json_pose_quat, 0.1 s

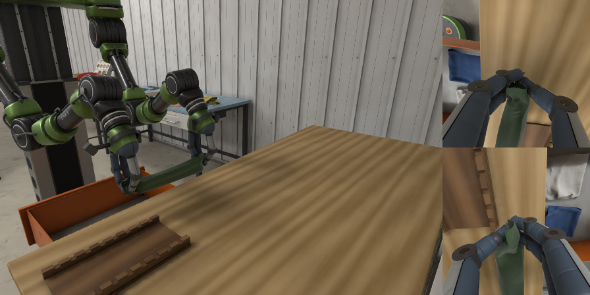R 685 -76 962, 0 0 -100, -100 0 0, 0, tips 0 -13 145, 12 0 147, -12 2 147. L 698 160 961, 0 -1 -100, 100 6 -1, 0, tips 0 10 145, 12 0 147, -12 -3 147. Base. Camera 1274 -366 1279, -65 68 -34, 73 68 -1
{"right": {"position": [0.685, -0.076, 0.962], "rotation": [0.000, 0.709, -0.705, 0.001], "gripper": 0.000, "thumb": [0.000, -0.013, 0.145], "index": [0.012, 0.000, 0.147], "middle": [-0.012, 0.002, 0.147]}, "left": {"position": [0.698, 0.160, 0.961], "rotation": [0.000, 0.684, 0.729, -0.004], "gripper": 0.000, "thumb": [0.000, 0.010, 0.145], "index": [0.012, 0.000, 0.147], "middle": [-0.012, -0.003, 0.147]}, "base": [0.000, 0.000, 0.000]}

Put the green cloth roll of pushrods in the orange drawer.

{"right": {"position": [0.685, -0.076, 0.963], "thumb": [0.000, 0.017, 0.127], "index": [0.012, -0.023, 0.132], "middle": [-0.012, -0.024, 0.132]}, "left": {"position": [0.698, 0.160, 0.962], "rotation": [0.001, 0.684, 0.730, -0.004], "thumb": [0.000, -0.019, 0.127], "index": [0.012, 0.024, 0.132], "middle": [-0.012, 0.023, 0.132]}, "base": [-0.002, -0.008, 0.000]}
